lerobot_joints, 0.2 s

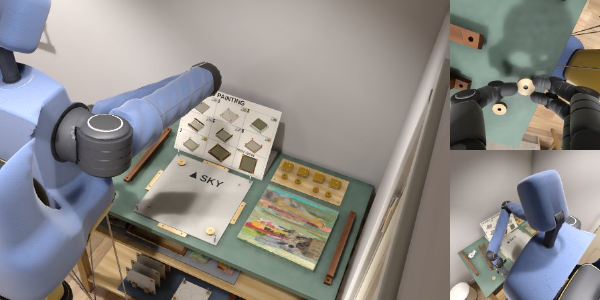R joints 77 4 -121 120 -68 -27 9, 387 82 28, 0 0 -100, -97 -25 0, 23, tips 0 -24 158, 15 22 160, -15 21 160. Torso joints 928. Base. Camera -647 -852 1571, 66 27 -70, 42 -91 5
{"j1.pos": 76.9, "j2.pos": 4.4, "j3.pos": -121.0, "j4.pos": 119.7, "j5.pos": -68.0, "j6.pos": -27.1, "j7.pos": 9.2, "grip.pos": 15, "thumb_x.pos": 0.0, "thumb_y.pos": -23.6, "thumb_z.pos": 158.1, "index_x.pos": 15.2, "index_y.pos": 22.2, "index_z.pos": 160.0, "middle_x.pos": -15.2, "middle_y.pos": 20.9, "middle_z.pos": 159.6, "t1.pos": 928.3, "forward.pos": 0.0, "left.pos": 0.0, "turn_left.pos": 0.0}

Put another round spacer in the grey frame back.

{"j1.pos": 79.6, "j2.pos": 5.4, "j3.pos": -120.2, "j4.pos": 123.0, "j5.pos": -68.8, "j6.pos": -25.5, "j7.pos": 11.1, "grip.pos": 5, "thumb_x.pos": 0.0, "thumb_y.pos": -19.6, "thumb_z.pos": 156.1, "index_x.pos": 15.2, "index_y.pos": 19.1, "index_z.pos": 158.2, "middle_x.pos": -15.2, "middle_y.pos": 17.9, "middle_z.pos": 158.9, "t1.pos": 928.2, "forward.pos": 0.0, "left.pos": 0.0, "turn_left.pos": 0.0}
